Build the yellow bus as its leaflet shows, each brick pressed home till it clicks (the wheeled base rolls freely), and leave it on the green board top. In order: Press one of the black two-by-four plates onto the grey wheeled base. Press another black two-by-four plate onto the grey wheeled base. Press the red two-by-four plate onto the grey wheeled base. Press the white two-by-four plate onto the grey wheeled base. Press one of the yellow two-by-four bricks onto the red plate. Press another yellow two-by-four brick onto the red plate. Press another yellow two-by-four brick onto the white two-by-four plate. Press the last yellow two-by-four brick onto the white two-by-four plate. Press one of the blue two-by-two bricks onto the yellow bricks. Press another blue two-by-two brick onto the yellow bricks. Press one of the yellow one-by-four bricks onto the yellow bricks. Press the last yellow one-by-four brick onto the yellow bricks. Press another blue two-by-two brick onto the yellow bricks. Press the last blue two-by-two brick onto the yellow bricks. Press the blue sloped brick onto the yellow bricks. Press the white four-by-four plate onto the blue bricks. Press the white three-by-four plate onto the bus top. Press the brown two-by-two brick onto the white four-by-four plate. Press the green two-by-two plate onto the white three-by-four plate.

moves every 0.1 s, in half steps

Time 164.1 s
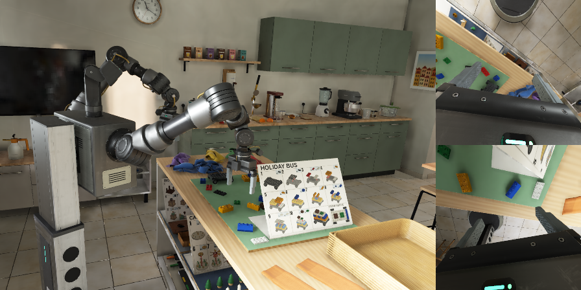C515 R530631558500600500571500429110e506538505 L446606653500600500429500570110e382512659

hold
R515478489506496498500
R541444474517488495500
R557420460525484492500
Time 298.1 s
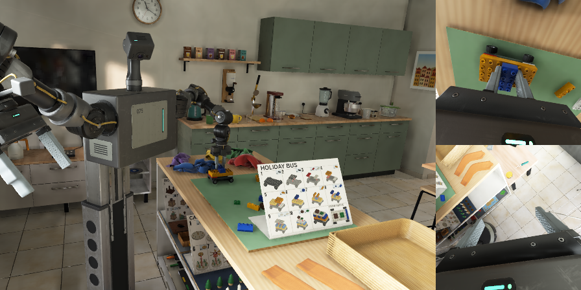C515 R429559385556583500492506401110e365512446 L512659699500600500593500536030e470558730

L500500500
L500504500
L500508500
L501510502
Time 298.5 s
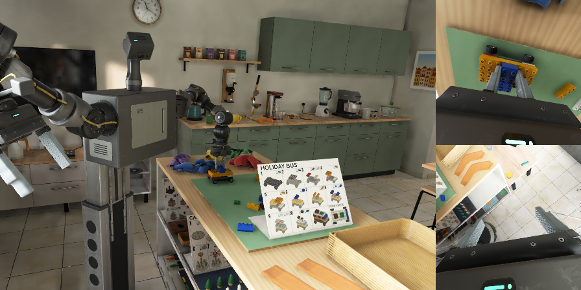C515 R429559385556583500492506401110e365512446 L512659699500600500593500536030e470558730

L501514502
L501518502
L501518502
hold
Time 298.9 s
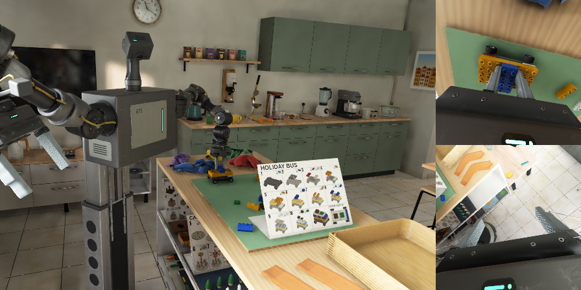C515 R429559385556583500492506401110e365512446 L512660699500600500593500536030e471558729

L501512502
L503506501
L503502503
hold
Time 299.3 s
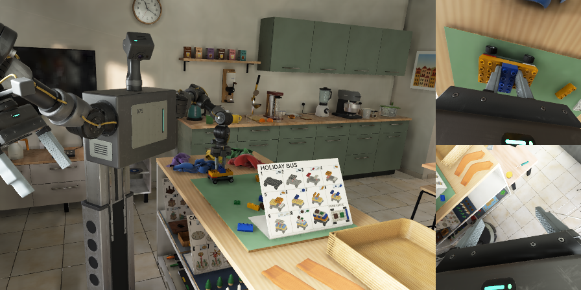C515 R429559385556583500492506401110e365512446 L512660699500600500593500536030e470558729

hold
hold
L498502501500500500510
L500502500500500500509
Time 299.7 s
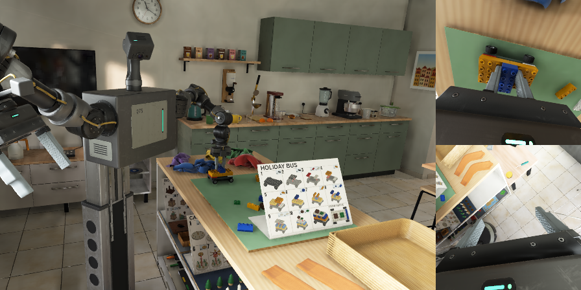C515 R429559385556583500492506401110e365512446 L512660699500600500593500536030e470558729

hold
hold
hold
hold
hold
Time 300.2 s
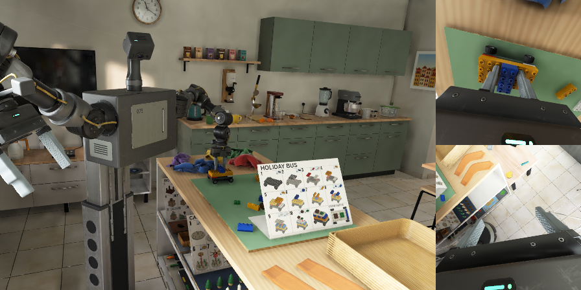C515 R429559385556583500492506401110e365512446 L512660699500600500593500536039e470558729

hold
hold
L501480502
L501462502
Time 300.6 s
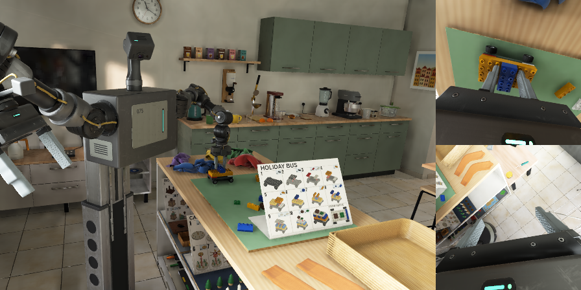C515 R429559385556583500492506401110e365512446 L512659700500600500593500536039e470558730

L509458501500494500500e489498500
L518464501500488500500e500498500
L531474502500482500500e518492497
L543480503500478500536e533480495
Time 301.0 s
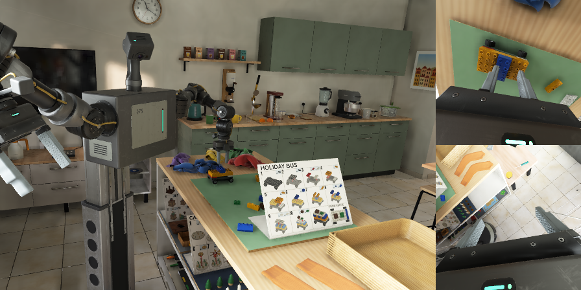C515 R429559385556583500492506401110e365511446 L517651700500600500590500544039e470556730

L554494503501470502500
L562496504500464500500
L565500505500462500500
L566500507500462500500
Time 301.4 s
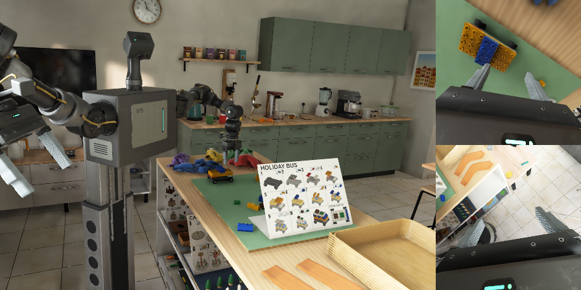C515 R429559385556583500492506401110e365512446 L529650701500600500576501565075e479556728

L566500507500462500500
L566500507502462499500
L566500507502464499500
L565500505500464500500
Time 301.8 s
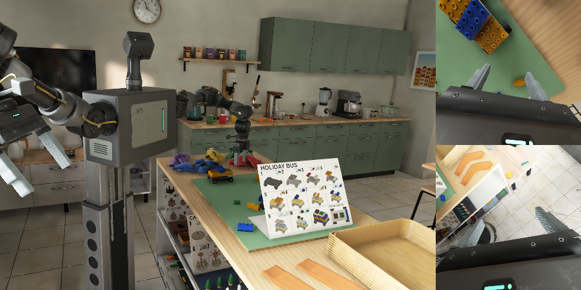C515 R429559385556583500492506401110e365511446 L543650702499600500556500583075e490558724

L565500505500462500500
L567502504502462499500
L565512505502462499500
L561524506502462499500
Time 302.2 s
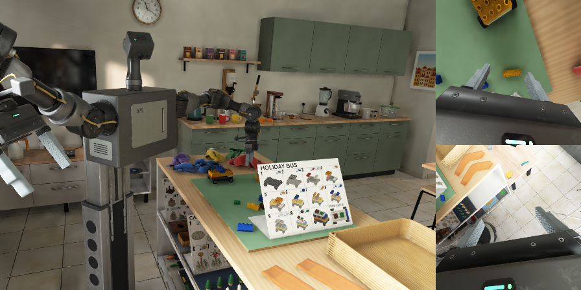C515 R429559385556583500492506401110e365511446 L556652703499600500532500595075e501561719

L557538506500462500500
L553550506500464500500
L544556505502468499500
L536556502501472497500
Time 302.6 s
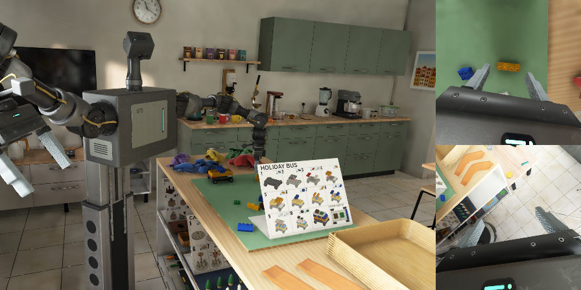C515 R429559385556583500492506401110e365511446 L566662704499600500508500600075e511566712

L525546502501480497500
L516532502499486498500
L509516501
hold
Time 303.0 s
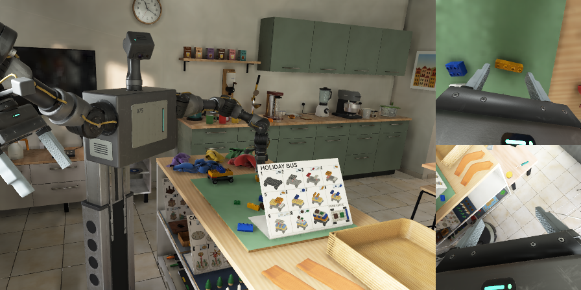C515 R429559385556583500492506401110e365511446 L569668705500600499499501600075e516569708

L500500500502500499500
hold
hold
L501510502
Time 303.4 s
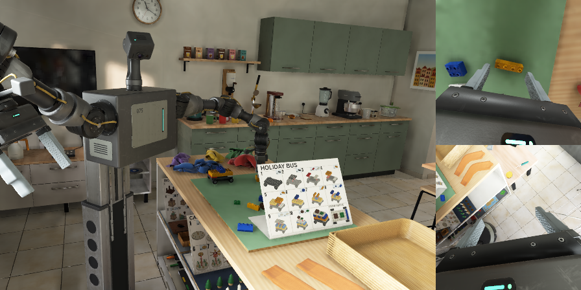C515 R429559385556583500492506401110e365511446 L569668705500600500499500600075e516569708

L499522503
L496528502
L498526501
L500520500
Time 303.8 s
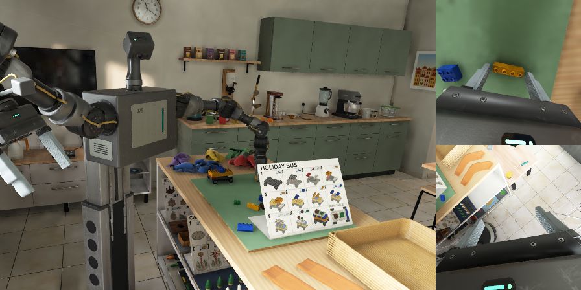C515 R429559385556583500492506401110e365511446 L569673705500600500499500600075e517571707

L500512500
L500506500
hold
hold
L500500500500500500460
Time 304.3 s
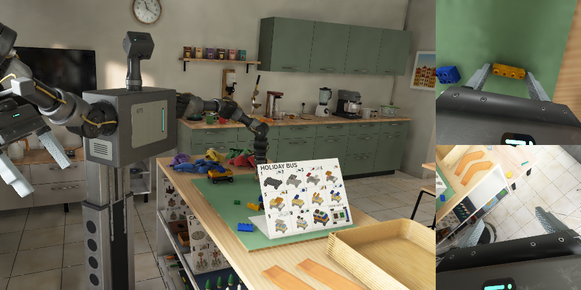C515 R429559385556583500492506401110e365511446 L569674705500600500499500600075e517572707

L500500500500500500460
L500500500500500500460
L500500500500500500460
L500500500500500500490
L500500500500500500490
L500498500500500500490
hold
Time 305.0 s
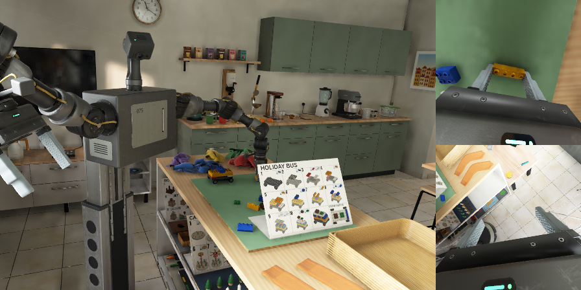C515 R429559385556583500492506401110e365511446 L569675705500600500499500600062e517572707

hold
hold
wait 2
L488474498500498500500
L475446498500494500500
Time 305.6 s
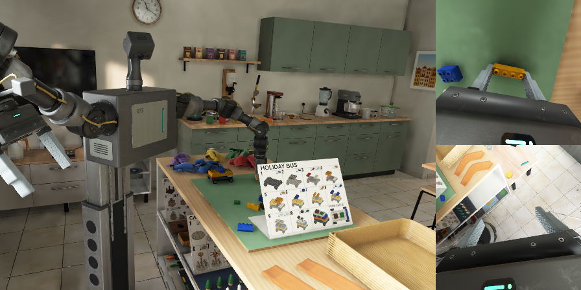C515 R430559385555583500492506401110e365511446 L568671705500600500498500600062e516571708

L459428496500490500500
L445430493498488501500
L431440490498486501500
L417450490499482503500e429474543
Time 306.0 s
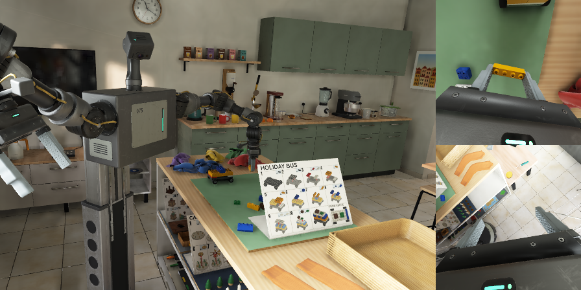C515 R429559385556583500492506401110e365511446 L556658703501600500489500599062e505563717

L408462489499480503500e425480543
L404474489499480503500e423484539
L400486486498482501500e427480529
L399496487500482500500
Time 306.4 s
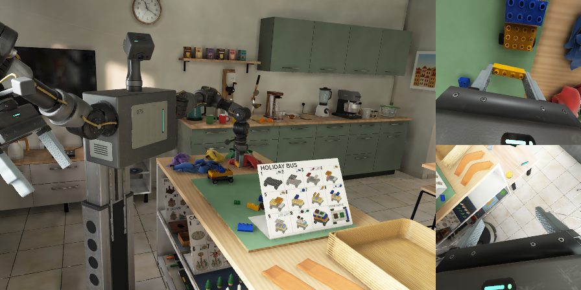C515 R429559385556583500492506401110e366512446 L539653701500600500477500597062e489559724

L410500488498482501500
L425500488498484501500
L444502491498490501500
L461502495501494502500
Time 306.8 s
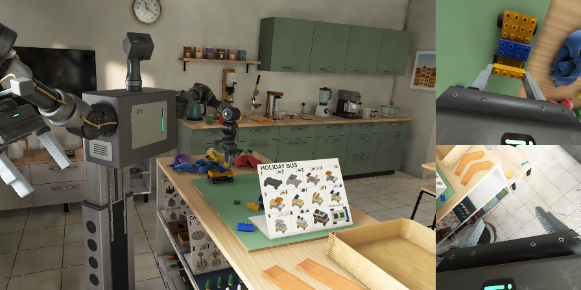C515 R429559385556583500492506401110e366512446 L523653699501600500467500594062e478555728

L480500498501496502500
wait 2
L500500500
hold
L498504501
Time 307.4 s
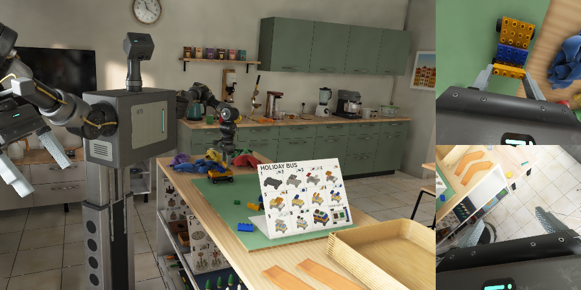C515 R429559385556583500492506401110e366512446 L521653698500600500465500594062e477555728

L497508499
L497516499
L497522499
L497522499
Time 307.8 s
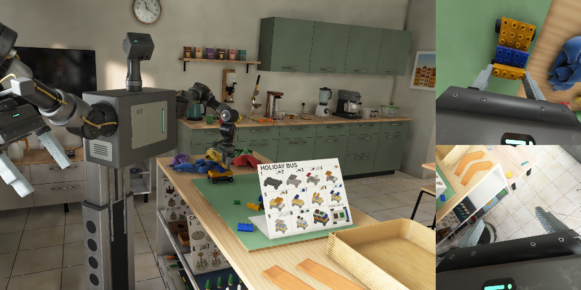C515 R429559385556583500492506401110e366512446 L520655698500600500465500594062e478555728

L497516499
L499512498
L500510500
L500506500
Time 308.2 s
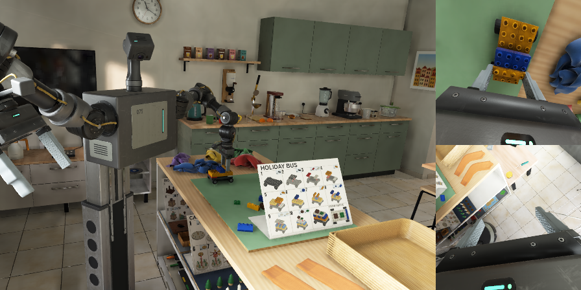C515 R429559385556583500492506401110e366512446 L520659698500600500465500594062e479556728

L500504500
L500506500
L500510500
L500514500498500501500
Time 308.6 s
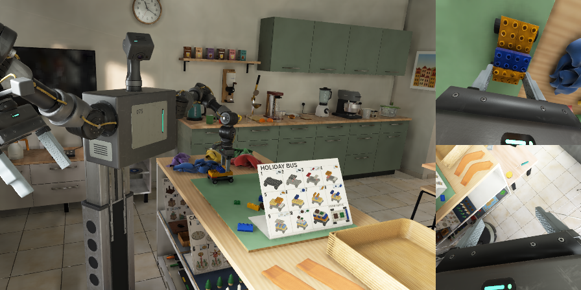C515 R429559385556583500492506401110e366512446 L520659698500600500465500594062e479556727

L503518501e501510502
L503516501
hold
L500512500
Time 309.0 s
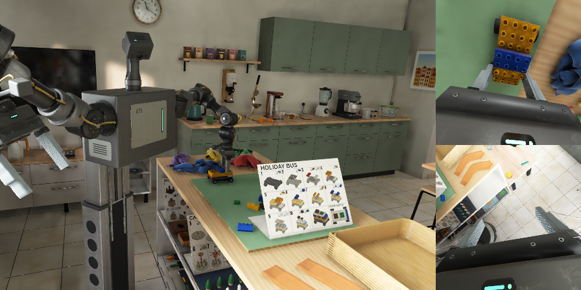C515 R429559385556583500492506401110e365512446 L520660698500600500465500594062e479557728

L503506501
L503502501500500500500
hold
hold
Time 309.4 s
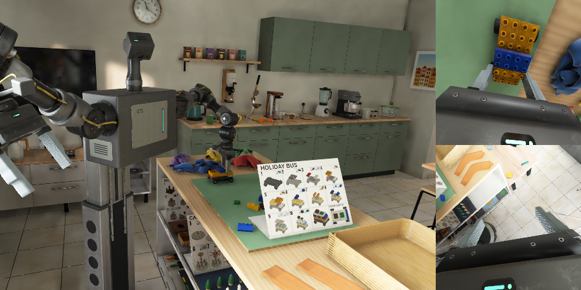C515 R429559385556583500492506401110e365512446 L520660698500600500465500594062e479557728

hold
hold
hold
L500502500500500500510
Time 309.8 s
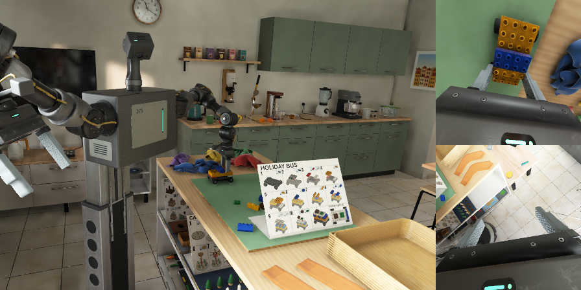C515 R429559385556583500492506401110e365512446 L520660698500600500465500594062e479557728

L500502500500500500509
hold
hold
hold
hold
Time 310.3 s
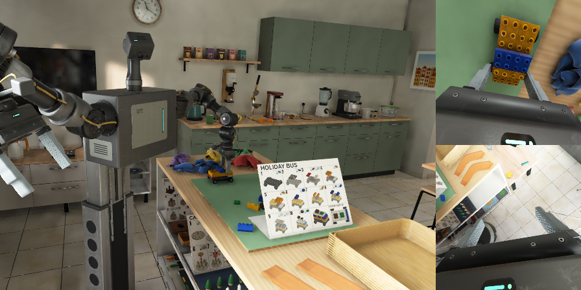C515 R429559385556583500492506401110e365512446 L520660698500600500465500594071e479557728

L500480500
L500462500
L501456493500506500500
L504464485500512500500
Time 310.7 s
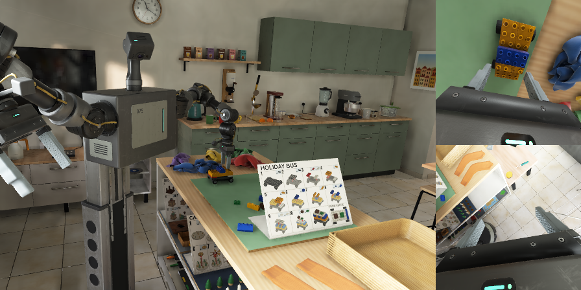C515 R429559385556583500492506401110e365512446 L520654697500600500468500595071e477555728

L509474476500518500500
L513482468500524500504
L515492459500532500500
L516498452500538500500
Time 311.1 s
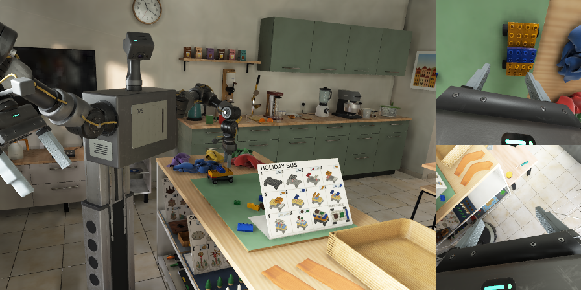C515 R429559385556583500492506401110e365512446 L523650690500600500486500599075e481556727

L517500449500542500500
L517500449500540500500
L517500449500540500500
L517500449500540500500
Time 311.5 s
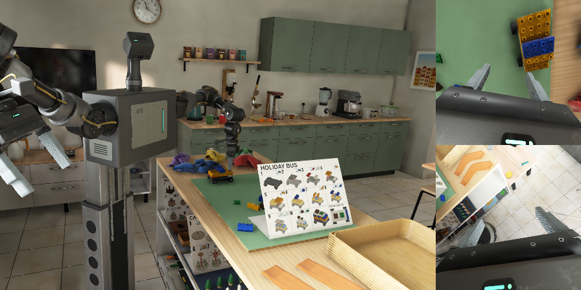C515 R429559385556583500492506401110e365512446 L526650680500600500515500599075e490558724

L517500449500540500500
L517500449500540500500
L517500449500542500500
L517500449500540500500
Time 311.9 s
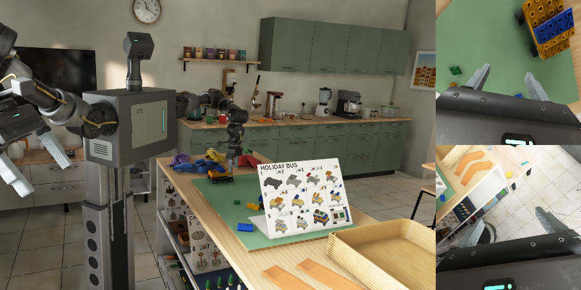C515 R429559385556583500492506401110e365512446 L529650671500600500539500592075e500561719

L519500448500540500500
L517500449500540500500
L517500449500542500500
L517500449500540500500
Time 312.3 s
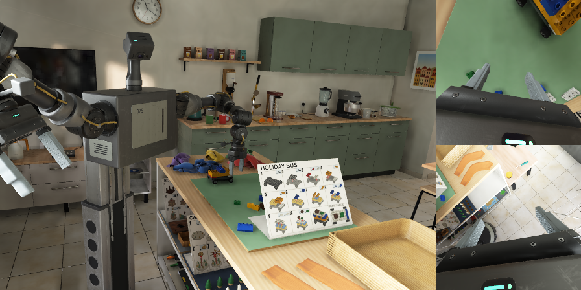C515 R429559385556583500492506401110e365512446 L533650659500600500567500574075e510564713

L519500448500540500500
L517500449500540500500
L517500449500540500500
L517500449500540500500e547500456
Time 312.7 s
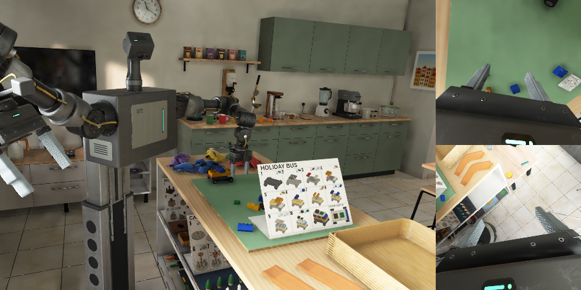C515 R429559385556583500492506401110e365512446 L537650649500600500585500552075e520568705

L519500448500542500500e545488457
L519498448500540500500e545482453
L517500449500540500500e542482451
L517500449500540500500e542478450
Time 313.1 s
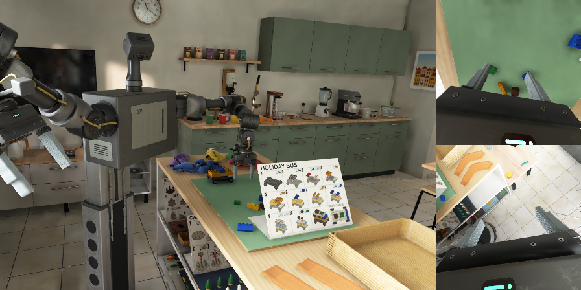C515 R429559385556583500492506401110e366512446 L540650639500600500596500529075e529565695

L517500449500542500500e539474449
L517498449500540500500e537470443
L517500449500540500500e534472448
L517500449500540500500e531482445
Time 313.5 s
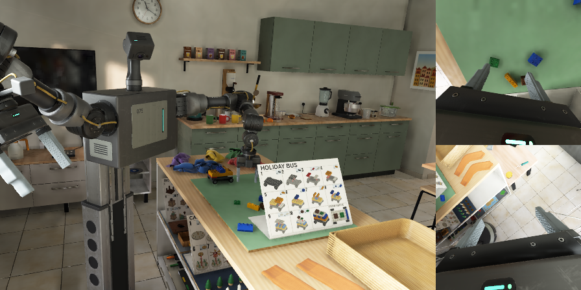C515 R429559385556583500492506401110e365512446 L545651628500600500600500497075e537559684

L516500452500540500500
L517500449499540498500
L516512452500540500500
L517524454500542500500
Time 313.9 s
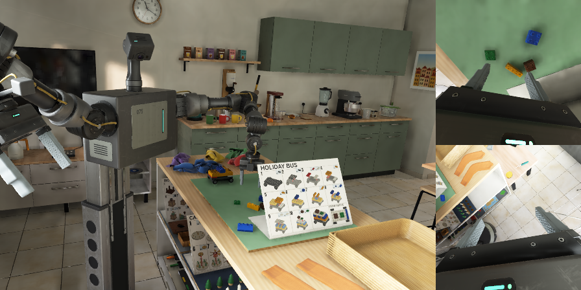C515 R429559385556583500492506401110e366512446 L548651619500600500596500472075e542559673

L516538456500542500500
L515550459497540499500
L512556467500534500500
L509554475500528500500
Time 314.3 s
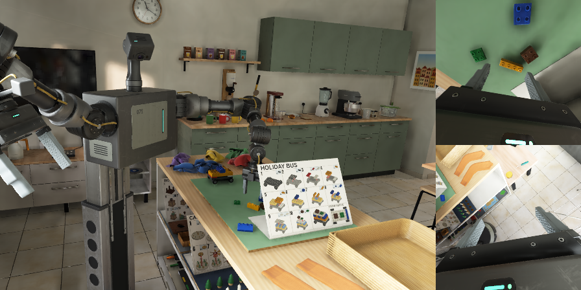C515 R429559385556583500492506401110e366512446 L551662609500600501583501444075e546564664

L505544481499522498500
L503532488499516498500
L503516492
L501506497
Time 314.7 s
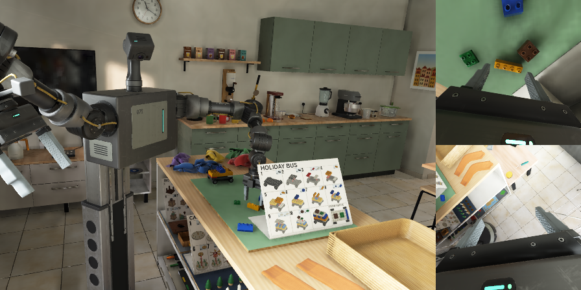C515 R429559385556583500492506401110e366512446 L552668607500600500577500437075e547568659

hold
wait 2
L500510500
L498520501
L498528501
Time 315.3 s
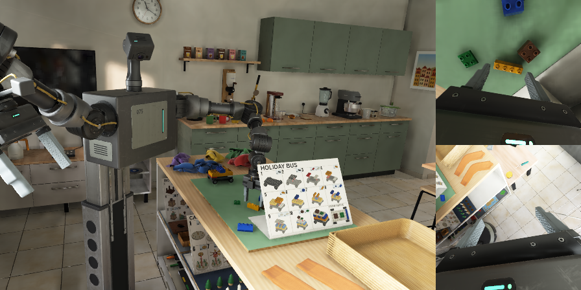C515 R429559385556583500492506401110e366512446 L552670607500600500578500437075e547570659

L498526501
L500520500
L500512500
L500506500
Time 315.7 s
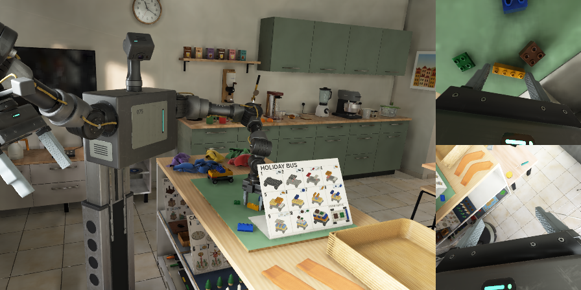C515 R429559385556583500492506401110e366512446 L551674607500600500578500437075e547572658

hold
hold
L501500502498500501460
L500500500498500501460
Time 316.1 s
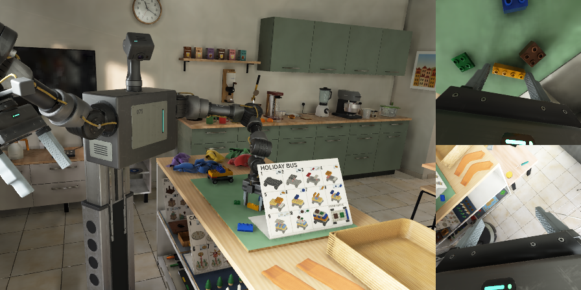C515 R429559385556583500492506401110e366512446 L551674607500600500578500437075e546572658

L500500500500500500460
L500500500500500500460
L500500500500500500460
L500500500500500500490
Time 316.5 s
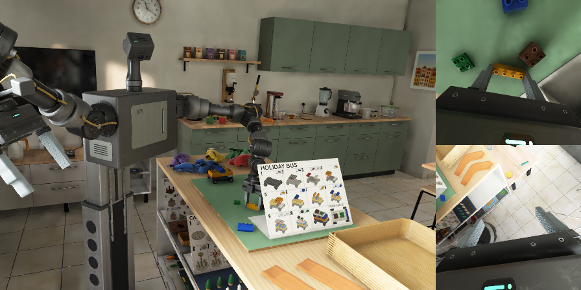C515 R429559385556583500492506401110e366512446 L552675607500600500578500437062e546573659

L500500500500500500490
L498500501500500500490
hold
hold
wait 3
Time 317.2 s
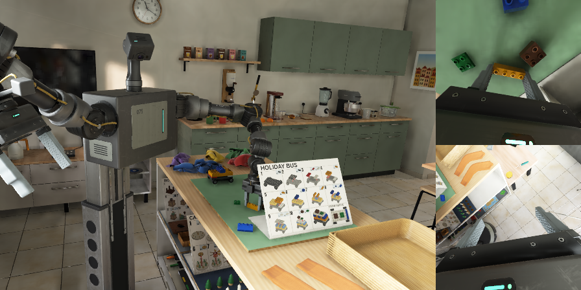C515 R429559385556583500492506401110e366512446 L551675607500600500578500437062e546573659

L493472509500502500500
L485444522500506500500
L475428533500508500500
L463432546501510502500
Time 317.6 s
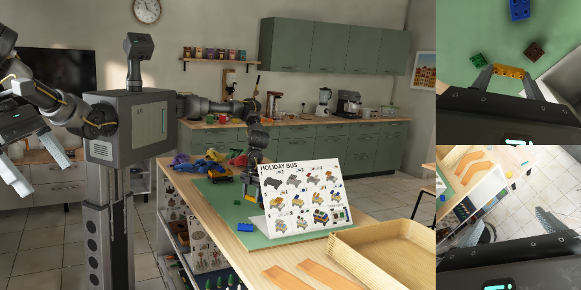C515 R429559385556583500492506401110e366512446 L548664612500600500575499434062e545567664

L452438560501512502500
L444450572500516500500
Re498500501 L436464580500516500500e462478579
L433474583501516502500
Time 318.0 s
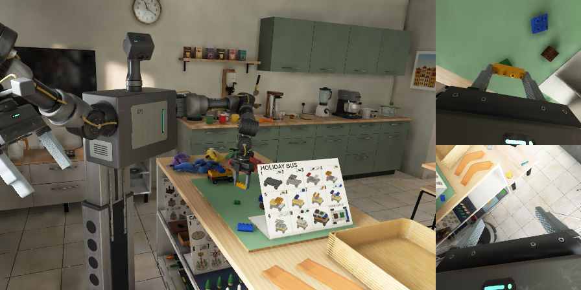C515 R429559385556583500492506401110e366512446 L538655624501600499569499427062e539562680

L432486586501516502500
L434496589503516501500
L438500594503516501500
L445500595500516500500
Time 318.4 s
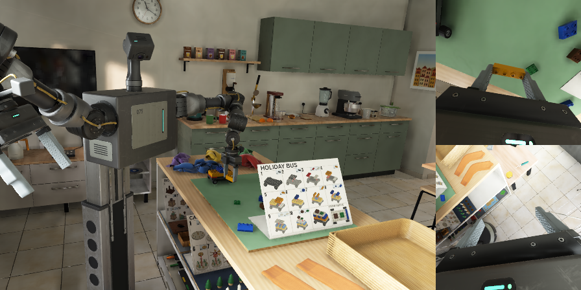C515 R429559385556583500492506401110e365512446 L524653642500600500560500420062e527562698

L453500598500516500500
L459500602500516500500
L462500605500518500500
L465502606500516500500
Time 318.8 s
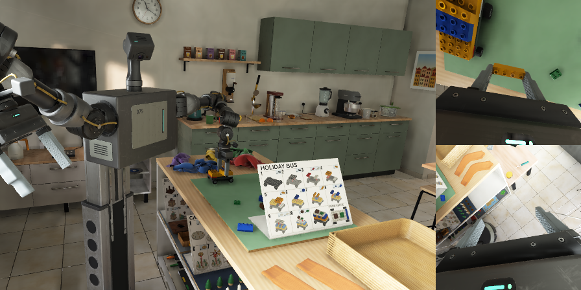C515 R429559385556583500492506401110e366512446 L514653666500600499548499412062e502565718

L468502607500516500500e361494562
L471500604502516499500e376472546
L475498595502514499500e399458528
L481498578502512499500e419460519
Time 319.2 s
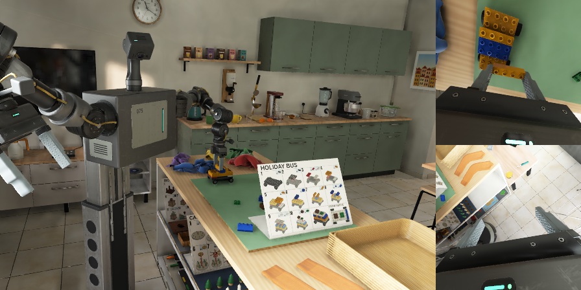C515 R429559385556583500492506401110e365511446 L509653686500600500539500408062e476561728

L484500559500510500500e439476511
L489500541500506500500e457494505
L494500522e477496503
Le494500501
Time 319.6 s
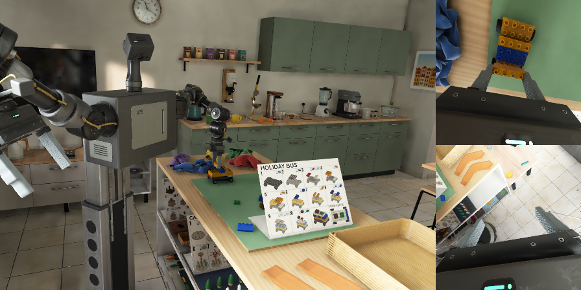C515 R429559385556583500492506401110e366512446 L507653693500600500536500407062e466558730

hold
L500502500
hold
hold
L500506500500502500500
